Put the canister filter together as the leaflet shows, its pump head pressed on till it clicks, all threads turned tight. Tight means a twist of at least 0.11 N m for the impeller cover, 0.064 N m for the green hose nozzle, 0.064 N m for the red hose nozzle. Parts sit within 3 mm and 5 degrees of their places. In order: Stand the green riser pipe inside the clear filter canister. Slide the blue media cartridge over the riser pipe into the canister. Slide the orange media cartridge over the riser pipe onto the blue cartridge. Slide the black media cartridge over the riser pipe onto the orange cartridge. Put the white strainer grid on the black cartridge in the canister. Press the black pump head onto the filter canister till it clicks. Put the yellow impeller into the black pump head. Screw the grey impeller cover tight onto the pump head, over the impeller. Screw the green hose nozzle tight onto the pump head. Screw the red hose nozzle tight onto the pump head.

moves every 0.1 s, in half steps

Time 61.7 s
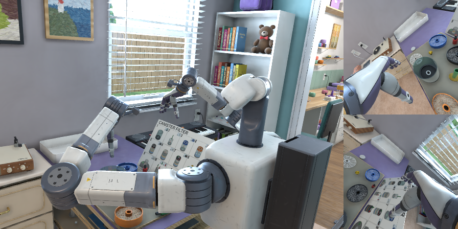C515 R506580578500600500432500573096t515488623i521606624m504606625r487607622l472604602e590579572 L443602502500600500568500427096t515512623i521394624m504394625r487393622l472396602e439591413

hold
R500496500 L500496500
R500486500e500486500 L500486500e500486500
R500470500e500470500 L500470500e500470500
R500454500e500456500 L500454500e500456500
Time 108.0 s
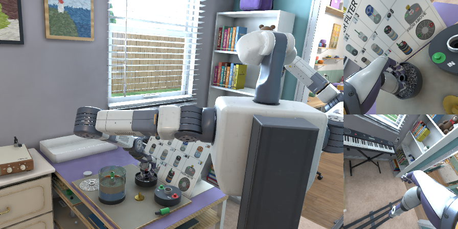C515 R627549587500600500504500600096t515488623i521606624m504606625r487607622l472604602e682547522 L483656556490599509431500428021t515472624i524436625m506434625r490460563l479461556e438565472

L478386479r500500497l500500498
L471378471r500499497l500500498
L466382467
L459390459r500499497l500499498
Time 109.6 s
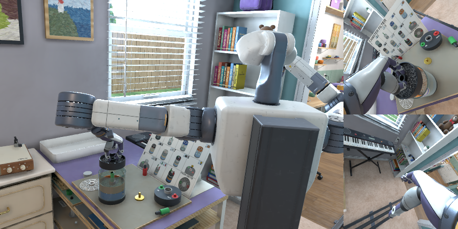C515 R627549587500600500504500600096t515488623i521606624m504606625r487607622l472604602e682547522 L448619523490599509430500428021t515472624i524437625m506434625r490458556l478458551e442543428

L502546499501500502500
L502552499
L500540500
L500524500502500499500t501490498i499506499m499506498r499499500
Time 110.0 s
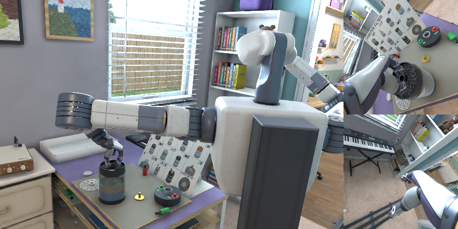C515 R627549587500600500504500600096t515488623i521606624m504606625r487607622l472604602e682547522 L448628523490599510431500428021t515472624i524437625m506434625r490458556l478458551e441545430

hold
hold
hold
hold
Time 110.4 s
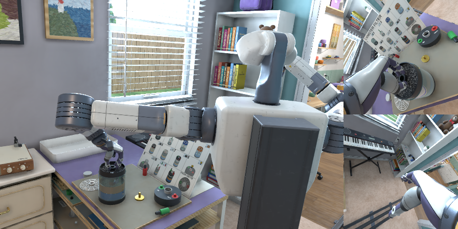C515 R627549587500600500504500600096t515488623i521606624m504606625r487607622l472604602e682547522 L448629523490599511430501428021t516472624i524437626m505435625r489457556l478458551e441545431

L500524500
L499548498
L499552498
L498536501
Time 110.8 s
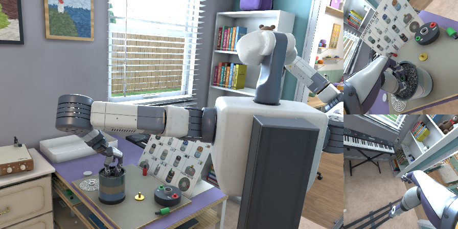C515 R627549587500600500504500600096t515488623i521606624m504606625r487607622l472604602e682547522 L448636523490599510430501428021t516472624i524437626m505435625r489457556l478458551e440547433

hold
L500504500
hold
hold
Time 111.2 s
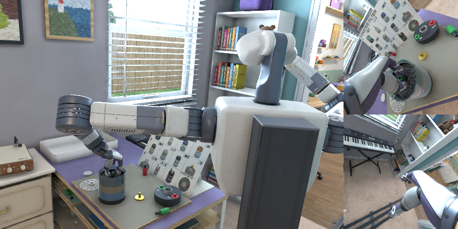C515 R627549587500600500504500600096t515488623i521606624m504606625r487607622l472604602e682547522 L448639523490599511430501428021t516472624i524437626m505435625r489457556l478458551e440548434

Lt499490497
Lt500495499i500503499m500502499
Lt501500500i500500501m500501500
L500498500t500502500i500498500m500498500
Lt500504500i500496500m500496500
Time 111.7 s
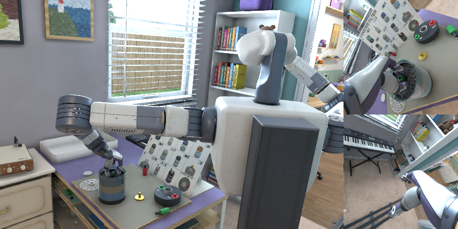C515 R627549587500600500504500600096t515488623i521606624m504606625r487607622l472604602e682547522 L448638523490599511430501428024t516474624i524436626m505434625r489457556l478458551e440548434

L500484500t500505500i500492499m500494500r500501502l500501501
L500460500t500504500m500496500r500500504l501503503
L490436506499492498500t500505500i500492500m501494500r500501505l500501504
L473422521496476498500r500501503l501501503
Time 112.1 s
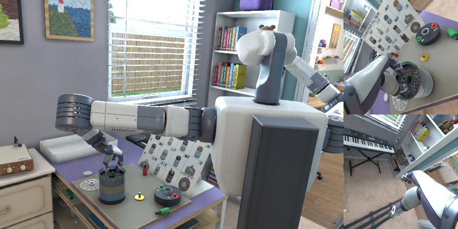C515 R627549587500600500504500600096t515488623i521606624m504606625r487607622l472604602e682547522 L447631524490599510432501427035t516479624i524428626m506428625r490458560l478460553e441546432

L445440545494462494500i500497500r501503504l501501506
L418480569493454493500r500502504
L407532578495452491500r500501504
L415572573498452492500
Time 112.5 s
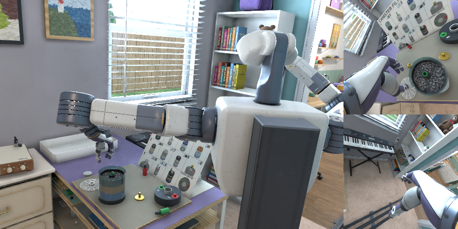C515 R627549587500600500504500600096t515488623i521606624m504606625r487607622l472604602e682547522 L433626535493600504456500410041t515481624i524425626m506425625r490460564l479461559e438546440

L429600557498454492500
L441612545498452492500r500500501
L454606535499456494500
L463590527500466496500
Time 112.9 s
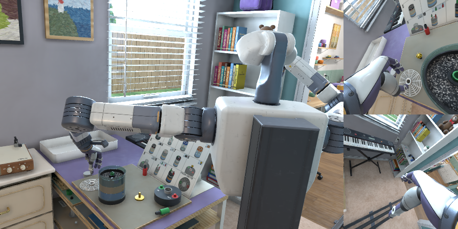C515 R627549587500600500504500600096t515488623i521606624m504606625r487607622l472604602e682547522 L421646545499600500486500401041t515481624i524425626m506425625r490460566l479461559e436554456

L475560517499478498500
L488530507
L498508501501496502500
hold
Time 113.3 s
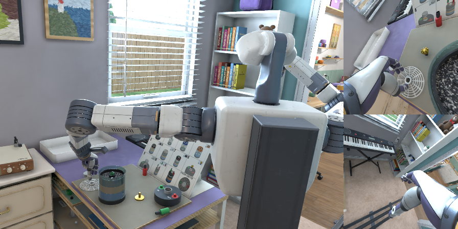C515 R627549587500600500504500600096t515488623i521606624m504606625r487607622l472604602e682547522 L418654548500600500496500400041t515481624i524425626m506425625r490460566l479461559e436557462

hold
L498522501
L498544501t500495500i500506500m500505500
L498552501
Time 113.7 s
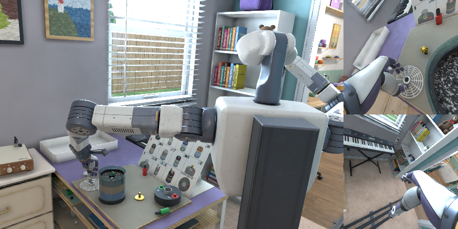C515 R627549587500600500504500600096t515488623i521606624m504606625r487607622l472604602e682547522 L418658547500600500497500400039t516480624i524426626m506426625r490460566l479461559e436559464

L498540501i500506500m500505500
L500524500t499496500i500506500m500505500
Lt499496500i500506500m500505500
Lt500496500i500506500m500505500
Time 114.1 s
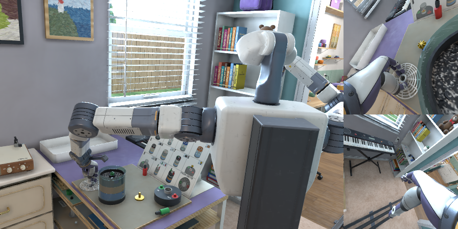C515 R627549587500600500504500600096t515488623i521606624m504606625r487607622l472604602e682547522 L418664548500600500497500400026t515475624i524434626m506433625r490460566l479461559e437561467

Lt500496500i500506500m500505500
Lt500500499i500501500m500505500
Lt500496499i499502499m500501499
Lt501490498i499504499m500502499r500499498l500499498
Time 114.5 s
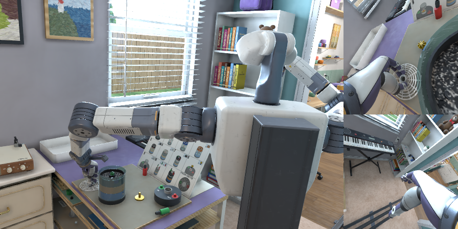C515 R627549587500600500504500600096t515488623i521606624m504606625r487607622l472604602e682547522 L418664548500600500497500400023t515475624i524437626m506436626r490460566l479461559e437561467

Lt501487497i499505498m500502498r500500497l501500497
Lt501491498i499504499l501500497
L500482500500506500500t501491498i499506498m500505498r500500497l501499497
L502448499500514500500r500500497l501500497
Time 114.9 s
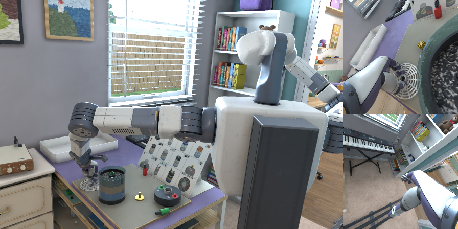C515 R627549587500600500504500600096t515488623i521606624m504606625r487607622l472604602e682547522 L418663548500600500495500400021t515472624i524437626m507435625r490460563l479461556e437561466

L503408498500524500500l500500498
L507380496500534500500t501490498r500500497l500500498
L513364490500542500500l500500498
L520364483500546500500t500494498i499503499m499503499r500499497l500499498
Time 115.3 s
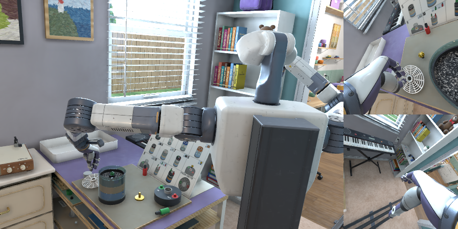C515 R627549587500600500504500600096t515488623i521606624m504606625r487607622l472604602e682547522 L419644547500600500478500402009t516465623i523442624m507440624r490460559l479460554e436554457

L537382468499546498500t500496499i500503500e502482442
L565412446499546498500t499503502i501500502m500501502r500500508l500501507e505484436
L590448429499546498500t499504503i501500502m501501502e510478428
L604480418499544498500t499502502i500502501m501502502
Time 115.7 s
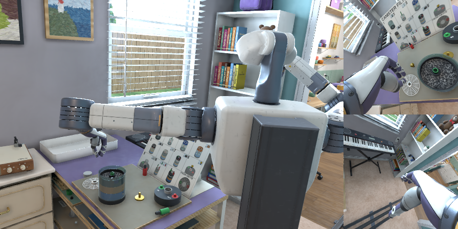C515 R627549587500600500504500600096t515488623i521606624m504606625r487607622l472604602e682547522 L431622537499600500445500416007t515464624i524443626m506441625r490460564l479461558e437550444

L593498427499538498500t500497501i500505500m500504500
L556504457t500495500i500506500m500505500
L518504487499508498500t500495500m500505500
Lt500495500m500505500
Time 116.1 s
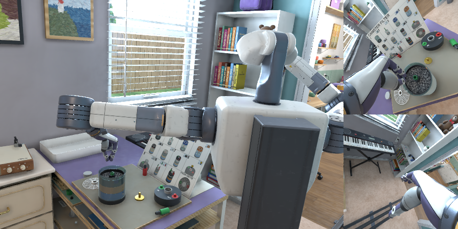C515 R627549587500600500504500600096t515488623i521606624m504606625r487607622l472604602e682547522 L443622527499600500432500427000t515461624i524449626m507447625r490460566l479461560e439547437

L501502502t500497499i499503499m500501499
Lt501492497i499504498m499503498r500500498l500499498
Lr500500497l501500497
L497494502500498500500t501496499i500501499m500502500r500500498l501500498
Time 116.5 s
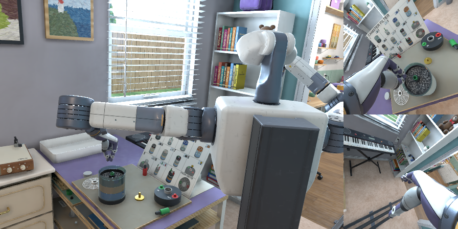C515 R627549587500600500504500600096t515488623i521606624m504606625r487607622l472604602e682547522 L443622527500600500432500427000t515458624i524450625m506449625r490460565l479461558e439547437

L488476512500490500500t500505501i501493501m501494501l501500500
L473474526500480500500t500517501i501483501m501482501r500500502l500500502
L452510548500466500500t500523500i500476501m501478500
L437558566500454500500t500519500i500481500m499482500
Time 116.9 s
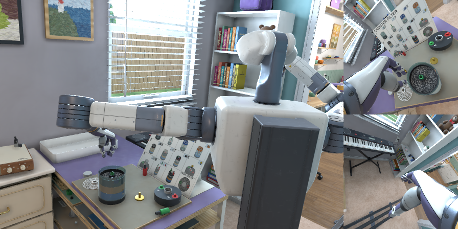C515 R627549587500600500504500600096t515488623i521606624m504606625r487607622l472604602e682547522 L438619532500600500442500419022t515471625i525435626m507433626r490460565l479461559e438547439

L434594568500448500500i499490499m499491500l500500501
L440610563500448500500
L446618554501446502500
L455610546501450502500
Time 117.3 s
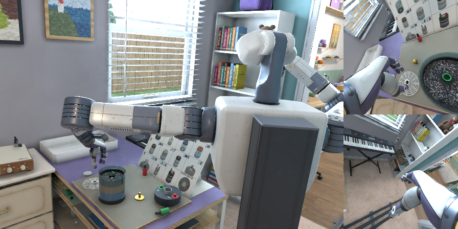C515 R627549587500600500504500600096t515488623i521606624m504606625r487607622l472604602e682547522 L426640545501600499474499403042t515482624i524425625m506425626r490460566l479461560e436553454

L464592536501460502500
L473570528501470502500
L485538514
L495514503501494502500
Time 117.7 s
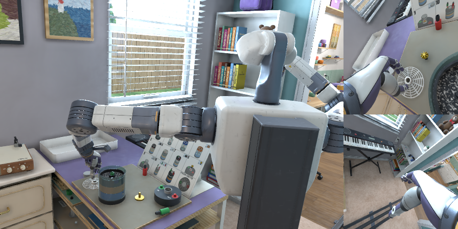C515 R627549587500600500504500600096t515488623i521606624m504606625r487607622l472604602e682547522 L420654551501600500496500400042t515482624i524425625m506425626r490460566l479461560e436558464

hold
hold
L500522500
L498544501t500494500i500505500m500505500
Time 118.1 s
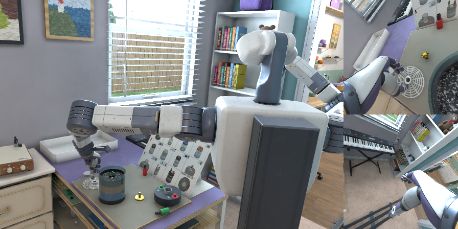C515 R627549587500600500504500600096t515488623i521606624m504606625r487607622l472604602e682547522 L420655551500600500496500400042t515482624i524425625m506425626r490460566l479461560e436559464

L501552502
L500542500t500494500i500505500m500506500
L500524500t500495500i500505500m500506500
Lt500496500i500505500m500506500
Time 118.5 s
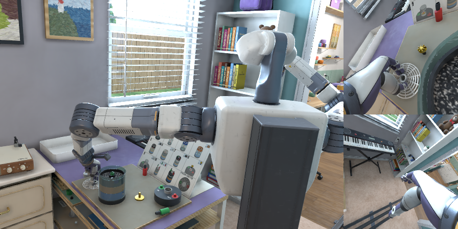C515 R627549587500600500504500600096t515488623i521606624m504606625r487607622l472604602e682547522 L420664551500600500496500400029t515475624i524431625m506431626r490460566l479461560e437562469

Lt500496500i500505500m500506500
Lt500495500i500505500m500506500
L500500500t500500499i500505500m500501499
Lt500498499i500501500m500502499
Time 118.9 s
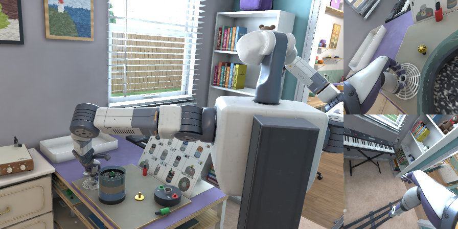C515 R627549587500600500504500600096t515488623i521606624m504606625r487607622l472604602e682547522 L420664551500600500496500400023t515474625i524436626m506436626r490460566l479461560e437562469

Lt500493498i499502499m500504498l500500499
Lt501487497i499503498m500506498r500500497l500500497
Lt501486497i499505498m500507498l501500497
Lr500500497
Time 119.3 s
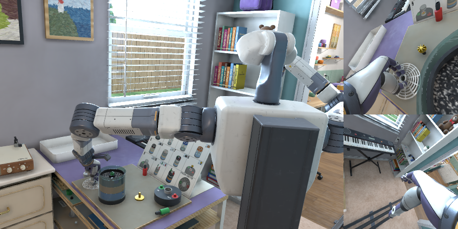C515 R627549587500600500504500600096t515488623i521606624m504606625r487607622l472604602e682547522 L420664551500600500496500400021t515472624i524436625m506436626r490460563l479461557e437562469

Lr500500497l501499497
L500480500500508500500
L502448499500520500500r500500497
L502408496500538500500r500500497l500500498
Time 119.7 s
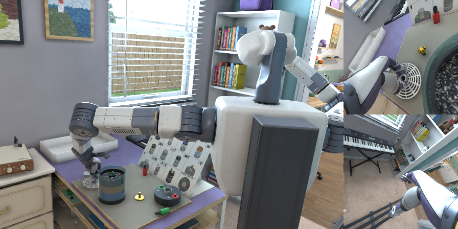C515 R627549587500600500504500600096t515488623i521606624m504606625r487607622l472604602e682547522 L420659551500600500490500400021t515472624i524436625m506436626r491460560l479460554e437561467

L506380494500554500500
L510364489500566500500r500499498l500500498
L519360481500570500500
L536380464499572498500
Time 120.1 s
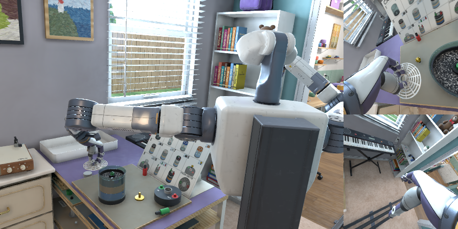C515 R627549587500600500504500600096t515488623i521606624m504606625r487607622l472604602e682547522 L422634549499600500451500413021t515472624i524436625m506436626r491459558l479460552e436555460

L563412438499572498500r499499499l500499499
L584452416499570498500e501484441
L596482404499570498500
L590498410499564498500r500499499l500499499
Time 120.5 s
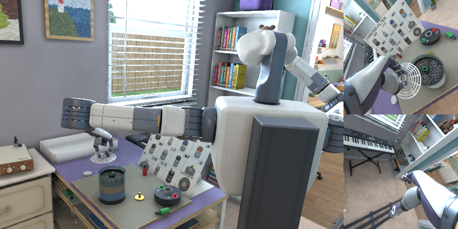C515 R627549587500600500504500600096t515488623i521606624m504606625r487607622l472604602e682547522 L437622534499600501416500446021t515472624i524436625m506436626r490459557l478459551e437551449

L573504427499552498500
L549504454499534498500
L524504478
hold
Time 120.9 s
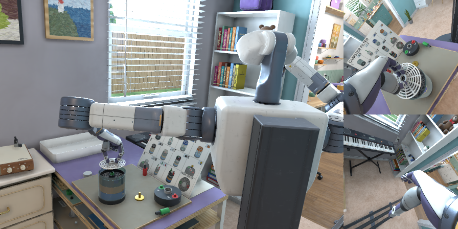C515 R627549587500600500504500600096t515488623i521606624m504606625r487607622l472604602e682547522 L448622524500600501405500469021t515472624i524436625m506436626r490458556l478458551e437549444

hold
hold
L502524499499500505500
L503544501500500512500
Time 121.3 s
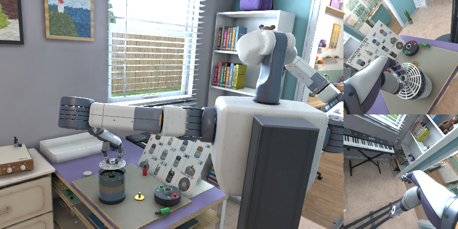C515 R627549587500600500504500600096t515488623i521606624m504606625r487607622l472604602e682547522 L448623523499600500405499469021t515472624i524436625m506436626r490458556l478458551e437549444

L504550500
L503540501501500506500
L500536500
L500530500
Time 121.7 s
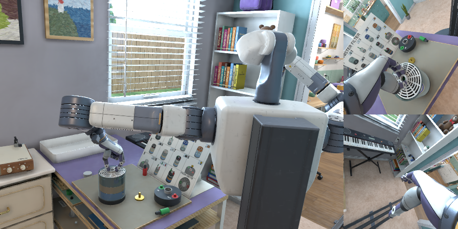C515 R627549587500600500504500600096t515488623i521606624m504606625r487607622l472604602e682547522 L448632524494600501405494469014t515467623i523438624m506438625r490458556l478458551e437550446

L499520498i500504499m500505498r500499499
L500508500t500496499i500501500m500503498
Lt501495499m500504499
Lt501494498i500501500
Lt501493498i500502500m500505499
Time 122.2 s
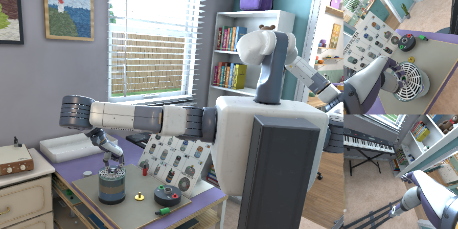C515 R627549587500600500504500600096t515488623i521606624m504606625r487607622l472604602e682547522 L448634524493600501405494469012t515467623i523440624m506439625r490457555l478458550e437550447

L499498498
L499480498
L500462500
L500452500t500496499i500499500m500503498
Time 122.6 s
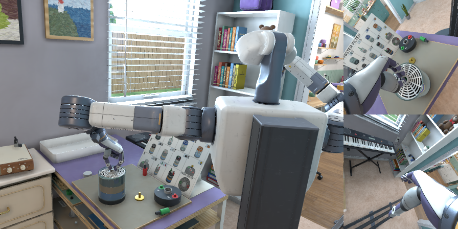C515 R627549587500600500504500600096t515488623i521606624m504606625r487607622l472604602e682547522 L448629524494600501405494469005t516462622i523442624m506442624r490457555l478458550e437550446

L502450499t500497500i500501500m500503499
L502454499t500498500
L501466502t499503502i500501501m500502501r500503511l501503509
Lt499502502i500502501m500502502
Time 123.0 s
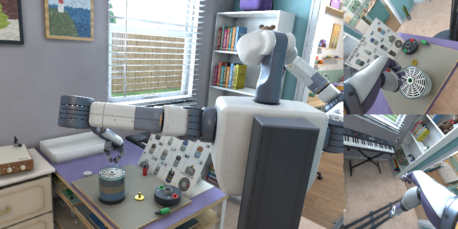C515 R627549587500600500504500600096t515488623i521606624m504606625r487607622l472604602e682547522 L448621523493600501405494469004t515462623i523442625m506444624r490459561l479461555e438548443

L500496500t499501502i500502501m500503501
Lt500497501i500504501m500504501
Lt500496500i500505500m500504500
Lt500495500i500506500
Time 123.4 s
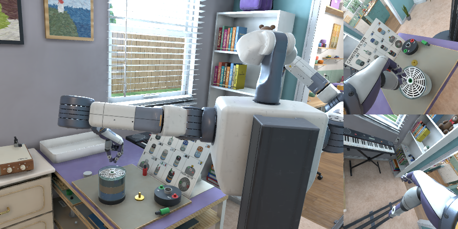C515 R627549587500600500504500600096t515488623i521606624m504606625r487607622l472604602e682547522 L448621523494600501405494469000t515460624i524447626m507448626r490460566l479461559e438548443

L500498500t500499499i500502499m500501499
L507482500500502500500t500505500i500495500m500495500
L517464501t500516501i501484500m500483501
L548478501499506498500t500524501i501474500m500475501
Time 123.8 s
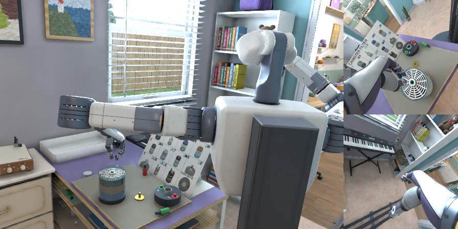C515 R627549587500600500504500600096t515488623i521606624m504606625r487607622l472604602e682547522 L450618524494600501405494470007t515465625i524444626m507443626r490460566l479461559e438548442

L581510502500510496500t500521500i500480499m500477500
L604540505500512496500i499486499
L609552506501512497500
L608556504499512498500
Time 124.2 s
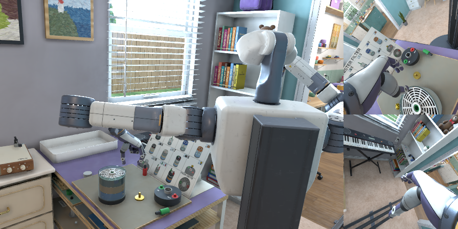C515 R627549587500600500504500600096t515488623i521606624m504606625r487607622l472604602e682547522 L471624524496600501402496478050t515485625i524421625m507420626r490460566l479461559e437549446

L608556504500512496500
L610556503500512496500
L610556503500512496500
L608556504500512496500
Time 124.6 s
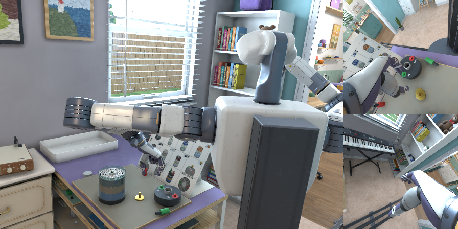C515 R627549587500600500504500600096t515488623i521606624m504606625r487607622l472604602e682547522 L493636525498600500401498487051t515486625i523420625m507420626r490460566l479461559e436553457

L604554505500512496500
L591546503501510497500
L568534503501506497500
L540520501501504497500
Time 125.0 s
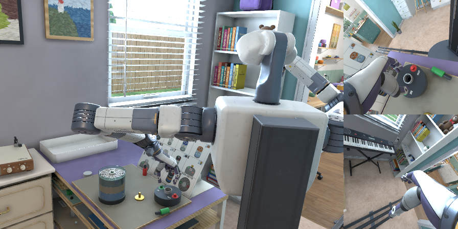C515 R627549587500600500504500600096t515488623i521606624m504606625r487607622l472604602e682547522 L508644526500600500400500492051t515486625i523420625m507420626r490460566l479461559e437561470

hold
hold
hold
L500500500
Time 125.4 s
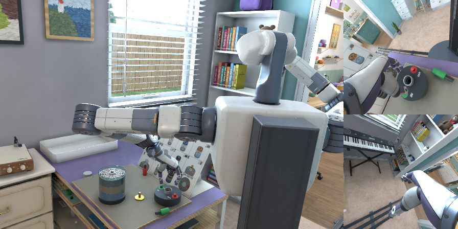C515 R627549587500600500504500600096t515488623i521606624m504606625r487607622l472604602e682547522 L510645525501600500400501493051t515486625i523420625m507420626r490460566l479461559e438562471

L500508500
L499530498
L497546499t500493500i500505500m500506500
L497546499
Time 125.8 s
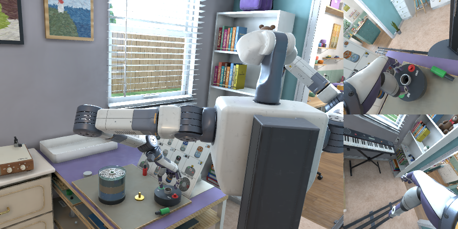C515 R627549587500600500504500600096t515488623i521606624m504606625r487607622l472604602e682547522 L510651525501600500400501493045t515483625i523423625m507423626r490460566l479461559e438564473

L500536500i500505500m500506500
L500518500t500495500i500505500m500506500
L500506500t500496500i500505500m500506500
Lt500496500i500505500m500506500
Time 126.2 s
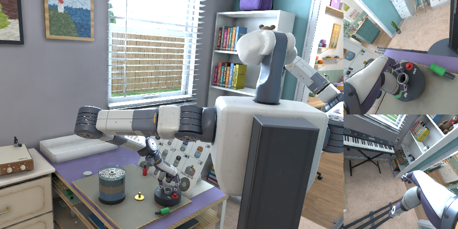C515 R627549587500600500504500600096t515488623i521606624m504606625r487607622l472604602e682547522 L510654525501600500400501493033t515477625i523429625m507430626r490460566l479461559e439566474

Lt500500499i500505500m500503500
Li500505500m500501499
Lt500499500i500501500m500502499
Lt500491499i500502499m500505498r500500499
Lt501484497i499505498m499508498r500500497l500500498
Lt501483496i499506498l501500497
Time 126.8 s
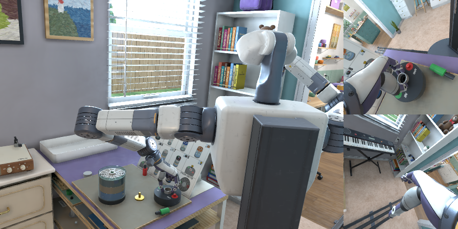C515 R627549587500600500504500600096t515488623i521606624m504606625r487607622l472604602e682547522 L510654525501600500400501493030t515477624i524432625m507431625r490460565l479461559e439566474

Lr500500497
L500498500t501484496m500508497r500500497l501499497
L497472499500494500500i499507498m500509497r500500497
L491438501500488500500t501484496r500500497l500500498
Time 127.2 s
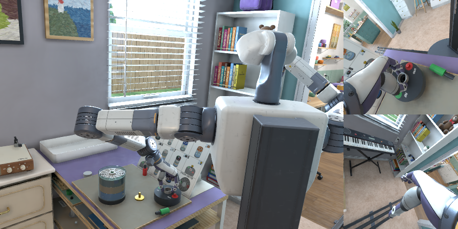C515 R627549587500600500504500600096t515488623i521606624m504606625r487607622l472604602e682547522 L510653525501600500400501492029t515476624i523432625m506431626r490460561l479461555e438565473

L469406500501478502500t501482495i499508498m500510496r500500497l500500498
L445388498500468500500t501480495l500500498
L422384496500462500500i499509498m500511496r500499497l500499498e492440395
L414390496500462500500
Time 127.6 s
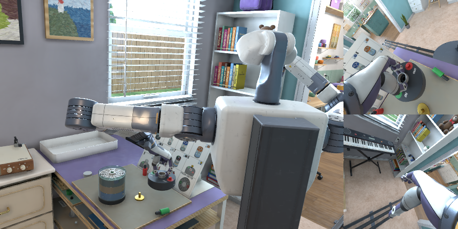C515 R627549587500600500504500600096t515488623i521606624m504606625r487607622l472604602e682547522 L500632525500600500404500472029t515476624i523432625m506432625r490460558l479460553e436554457

L408396495500462500500l500499499
L402402497500462500500
L390428497500464500500r499499499l500499499
L376460496500464500500
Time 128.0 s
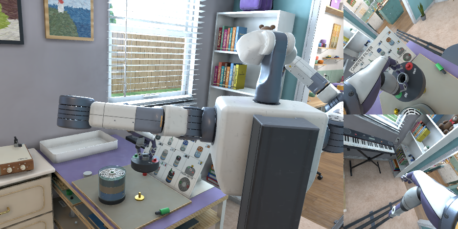C515 R627549587500600500504500600096t515488623i521606624m504606625r487607622l472604602e682547522 L483615525500600501413501451029t515476624i523432625m506432625r490459557l479459552e439547438

L366490495500464500500
L364506496500464500500r500498499
L385512495498468501500
L411510496498476501500
